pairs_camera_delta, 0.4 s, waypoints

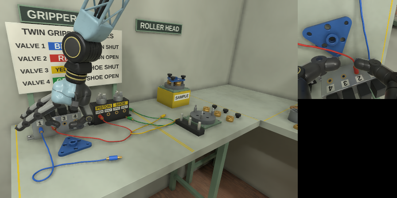R -288 94 605, -36 87 35, -86 -17 -47, 24, tips 0 -25 157, 30 119 162, 0 23 161, -30 118 162. Camera 369, 5 -94 -33

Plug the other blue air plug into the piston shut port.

position x=+50 y=+10 z=-19 rotation rx=-4.1 ry=+29.6 rz=+7.2 grip=+1 thumb thumb_x=+0 thumb_y=+0 thumb_z=+0 index index_x=+0 index_y=+5 index_z=-5 middle middle_x=+0 middle_y=+0 middle_z=+0 ring ring_x=+0 ring_y=+7 ring_z=-5
